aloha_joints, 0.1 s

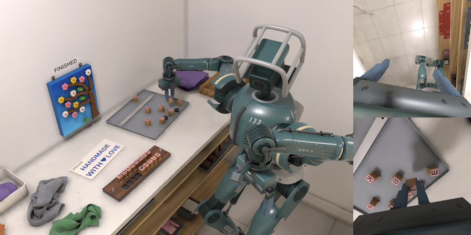R joints 99 131 -95 106 -95 93 65, 128 -621 882, 0 0 -100, -100 1 0, 21. L joints -9 129 32 98 131 -100 26, 369 348 1165, 0 0 -100, 0 -100 0, 110. Torso joints 332. Base. Camera 866 832 1927, -38 -71 -59, -88 48 -1
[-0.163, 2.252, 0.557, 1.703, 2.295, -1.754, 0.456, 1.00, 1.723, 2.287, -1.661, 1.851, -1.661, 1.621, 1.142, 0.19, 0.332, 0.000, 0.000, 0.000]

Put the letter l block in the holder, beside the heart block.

[-0.163, 2.252, 0.557, 1.703, 2.295, -1.754, 0.456, 1.00, 1.712, 2.242, -1.611, 1.944, -1.627, 1.667, 1.177, 0.12, 0.332, 0.000, 0.000, 0.000]
